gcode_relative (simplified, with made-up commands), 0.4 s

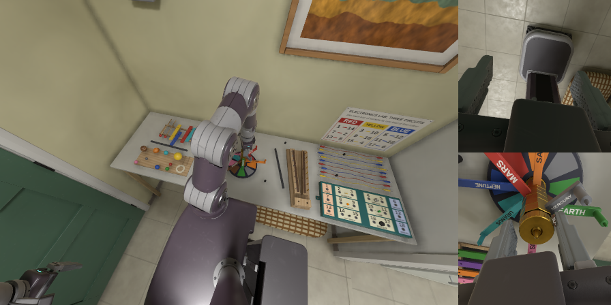R -3 -554 179, 0 0 -100, -40 92 0, 47. L 422 159 313, 0 0 -100, 0 -100 0, 94. Base. Head -75 58. Camera -41 -69 923, 14 -51 -85, -97 -26 0

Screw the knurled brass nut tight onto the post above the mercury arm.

T1 G91 G1 X0.0 Y0.0 Z0.0 A0.1 B0.2 C46.3 S47.5
